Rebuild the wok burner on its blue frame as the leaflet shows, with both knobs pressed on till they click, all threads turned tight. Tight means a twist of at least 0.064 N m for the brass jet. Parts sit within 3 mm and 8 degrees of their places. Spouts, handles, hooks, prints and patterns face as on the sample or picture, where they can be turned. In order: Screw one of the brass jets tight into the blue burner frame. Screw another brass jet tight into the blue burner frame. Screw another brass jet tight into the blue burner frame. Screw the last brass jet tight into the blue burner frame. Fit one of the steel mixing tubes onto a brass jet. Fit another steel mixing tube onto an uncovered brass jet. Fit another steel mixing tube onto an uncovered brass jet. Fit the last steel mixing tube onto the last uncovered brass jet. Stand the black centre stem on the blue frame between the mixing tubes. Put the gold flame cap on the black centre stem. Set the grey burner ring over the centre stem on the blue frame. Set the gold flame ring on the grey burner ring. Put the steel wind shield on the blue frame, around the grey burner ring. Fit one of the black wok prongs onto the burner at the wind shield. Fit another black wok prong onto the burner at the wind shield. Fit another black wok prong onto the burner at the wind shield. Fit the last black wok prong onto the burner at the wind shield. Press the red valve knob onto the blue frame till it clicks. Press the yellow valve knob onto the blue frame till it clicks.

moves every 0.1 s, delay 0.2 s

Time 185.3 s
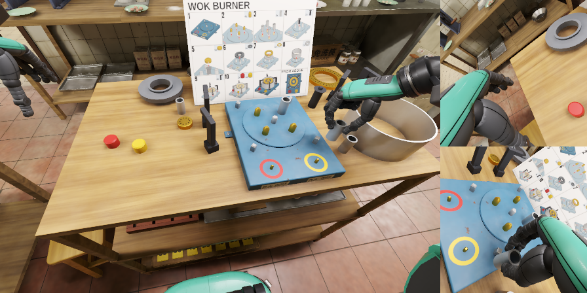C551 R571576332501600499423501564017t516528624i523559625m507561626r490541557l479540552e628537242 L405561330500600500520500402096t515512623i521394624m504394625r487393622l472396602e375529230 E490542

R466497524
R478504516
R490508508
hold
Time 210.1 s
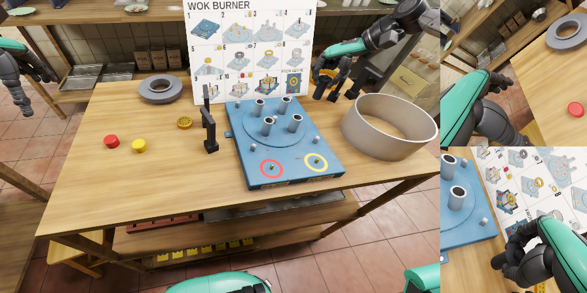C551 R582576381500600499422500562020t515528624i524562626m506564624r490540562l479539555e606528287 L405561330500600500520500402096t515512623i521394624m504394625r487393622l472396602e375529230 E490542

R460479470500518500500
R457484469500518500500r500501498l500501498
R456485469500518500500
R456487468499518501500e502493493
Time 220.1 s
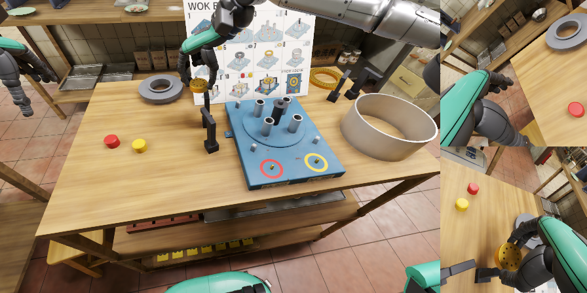C551 R490565355499600500405499531040t515518624i524574626m506573625r490541557l479540552e583522302 L405561330500600500520500402096t515512623i521394624m504394625r487393622l472396602e375529230 E490542

R554501495500499500500
R554501495
R555500496500499500500
R554500496
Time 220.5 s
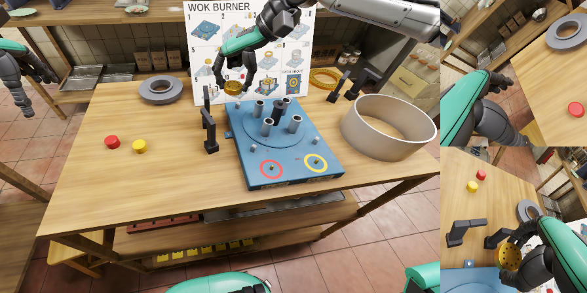C551 R512566354500600500404500529040t515518624i524574626m506573625r490542556l478541551e598525294 L405561331500600500520500402096t515512623i521394624m504394625r487393622l472396602e375529230 E490542

R552500496499499500500e523503477
R543503497e518501480
R528508498500499499500
R514509499500499499500
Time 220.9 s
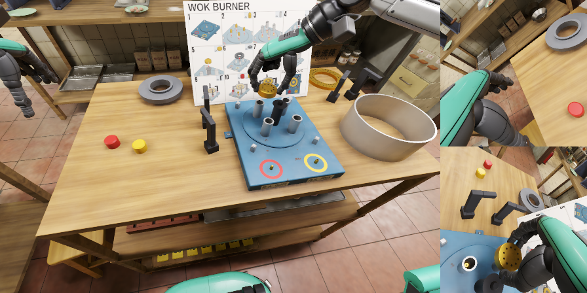C551 R534566353499600500404499528040t515518624i524574626m506573625r490542556l478541551e610527283 L405561330500600500520500402096t515512623i521394624m504394625r487393622l472396602e375529230 E490542

hold
R501501500
hold
hold
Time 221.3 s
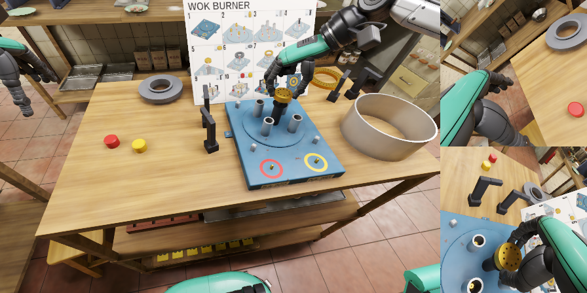C551 R542569352500600500404500527040t515518624i524574626m506573625r490542556l478541551e613528280 L405561330500600500520500402096t515512623i521394624m504394625r487393622l472396602e375529230 E490542

R500502500501500500500
R499505500502500499500
R499507500
R500506499
R500506499
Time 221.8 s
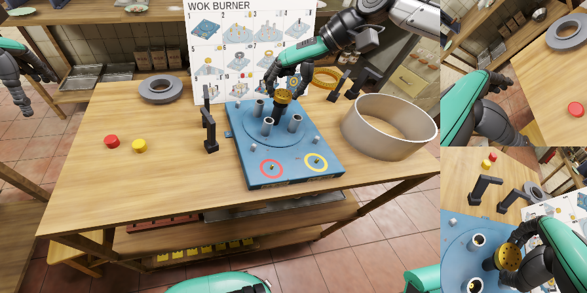C551 R542570352500600501404500527040t515518624i524574626m506573625r490542556l478541551e613528280 L405561330500600500520500402096t515512623i521394624m504394625r487393622l472396602e375529230 E490542

R500507499
R500506500
R500504500
R500501500
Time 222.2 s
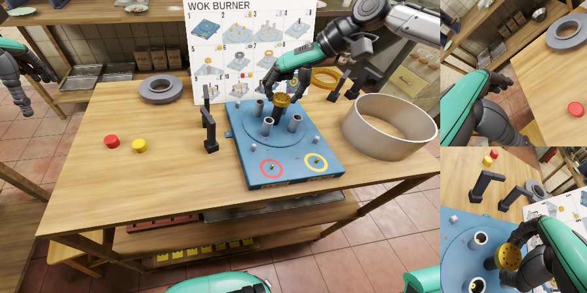C551 R542573352501600502404501527040t515518624i524574626m506573625r490542556l478541551e613529280 L405561330500600500520500402096t515512623i521394624m504394625r487393622l472396602e375529230 E490542

hold
hold
hold
R500501500t500509499i499496499m500495499
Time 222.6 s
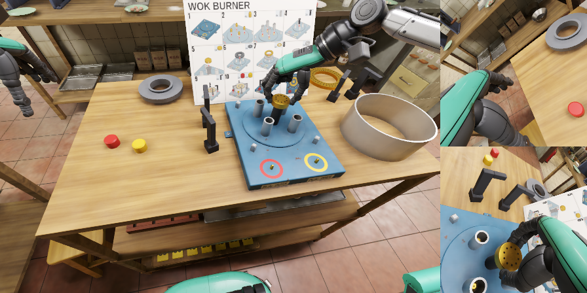C551 R542574352501600502404501527040t515518624i524574626m506573625r490542556l478541551e613529280 L405561330500600500520500402096t515512623i521394624m504394625r487393622l472396602e375529230 E490542

Rt500499500i500500501m500499500
Ri500501500m500501500
R501499500t500499500i500501500m500502500
R502491499t500498500i500502500m500502500
R504482498t500497500i500503500m500503500
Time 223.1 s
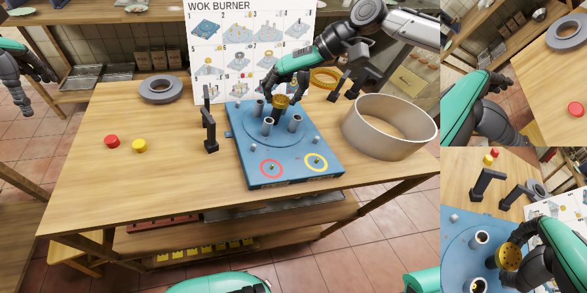C551 R542574352501600502404501527043t515516624i524575626m506574626r490542556l478541551e613529280 L405561330500600500520500402096t515512623i521394624m504394625r487393622l472396602e375529230 E490542

R508480497t500496500i500506499m500506499r500500503l500500502
R512485495i500504499r500499504l500499503
R509492496t500499500m500503500r500497504l501498506
Rr500499505
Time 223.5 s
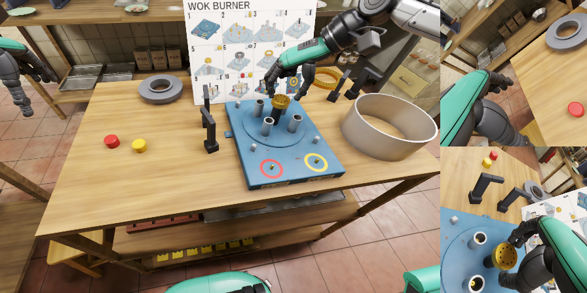C551 R544569352501600502404501527050t515514624i524579626m506579625r490542557l478541552e614528279 L405561330500600500520500402096t515512623i521394624m504394625r487393622l472396602e375529230 E490542

R500500500r500500504l500500503
Rr500501503l500500502
Rr500500502l500500502
Rr500500502
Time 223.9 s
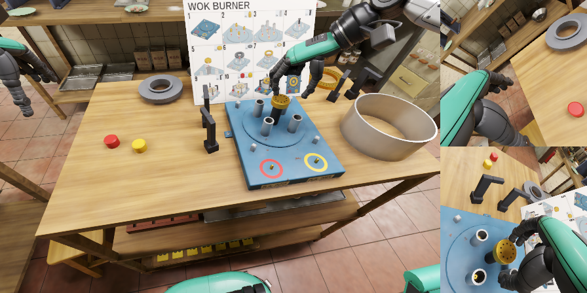C551 R546567351501600502404500527053t515513624i524581625m506582625r490540563l479539557e615528277 L405561330500600500520500402096t515512623i521394624m504394625r487393622l472396602e375529230 E490542

Li501500500r500508501l500502501
Li502500500m501500500r500538496l502520507
Li502500500m502500500r502562471l505551498
Lr502552450l507561471
Lr503524452l505539452
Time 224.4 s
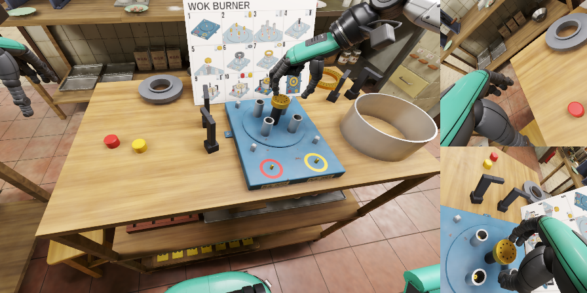C551 R546567351501600502404500527053t515513624i524581625m506582625r490541566l478539559e615528277 L405561330500600500520500402096t515512623i522395624m504394625r487409623l472402605e375529230 E490542

Ll502512463
Ll500498486
Ll501500498
L504502505500501500500t500495501i500509501m500506500l500500497
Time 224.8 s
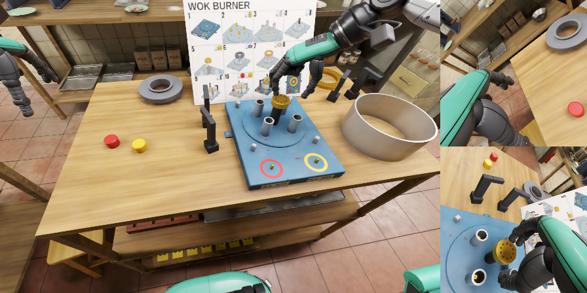C551 R546567351501600502404500527053t515513624i524581625m506582625r490541566l478539559e615528277 L405561330500600500520500402096t515512623i523394624m506394625r490460568l479462564e375529230 E490542

L511506515500504500500t500489501i500514501m500511500l500500497
L520512527500508500500t500489501i501513500m500512500
L526516537500510500500t500487500i501511500m500512500
L531519542500512500500t500488500i500505500m500512500
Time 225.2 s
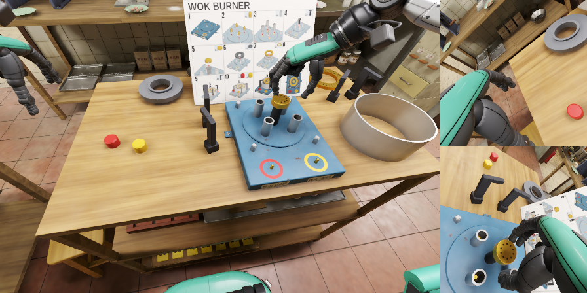C551 R546567351501600502404500527053t515513624i524581625m506582625r490541566l478539559e615528277 L407562333500600500518500402090t515507624i523404626m506400625r490460566l479461560e376529233 E490542

L533520544501512500500t500495500i500506500m500505500
L533520545501512500500t500495500m500505500
L533520545501513500500t500491500i500505500m500504500r500500499e528506541
L533520545501513500500t500499500i500501500m500502500e532505541
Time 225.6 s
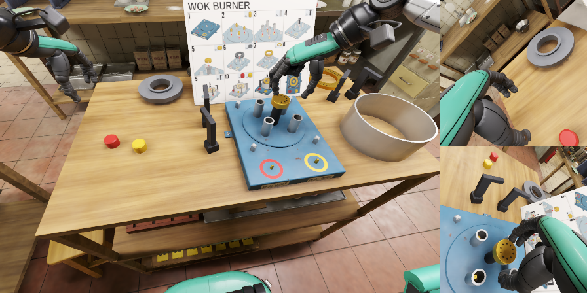C551 R546567351501600502404501527053t515513624i524581625m506582625r490541566l478539559e615528277 L418569349500600499503499400064t515493624i524414625m506414625r490460566l479461560e382532249 E490542

L533519546501512500500t500501500
L533520545501512500500t500502500
L532519544501512500500i500499500
L526520536501511500500r500500501
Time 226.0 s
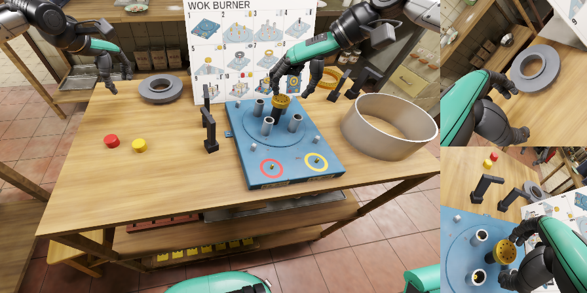C551 R546567351501600502404501527053t515513624i524581625m506582625r490541566l478539559e615528277 L431577368500600499485499401058t515490624i524418625m506416625r490460566l479461559e395534266 E490542

L517521524502509500500
L508517511502505500500
L502509504501502500500
hold
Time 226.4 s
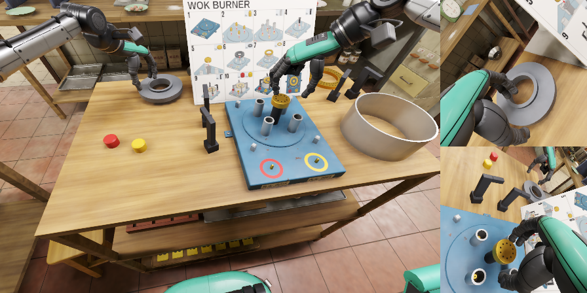C551 R546567351501600502404500527053t515513624i524581625m506582625r490541566l478539559e615528277 L441585382500600499470499405058t515490624i524417625m506416625r490460566l479461559e413538278 E490542

hold
hold
L500507499
L500514497
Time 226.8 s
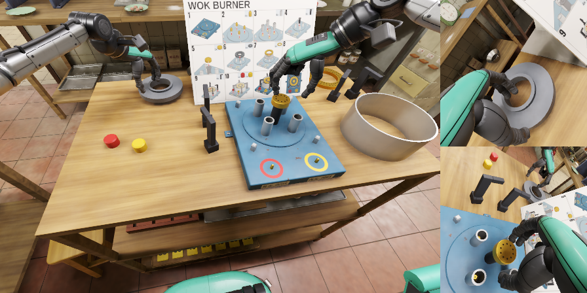C551 R546567351501600502404500527053t515513624i524581625m506582625r490541566l478539559e615528277 L442588383500600500468500405058t515490624i524417625m506416625r490460566l479461559e415539279 E490542

L500518497
L500517499
L500516500
L500514500
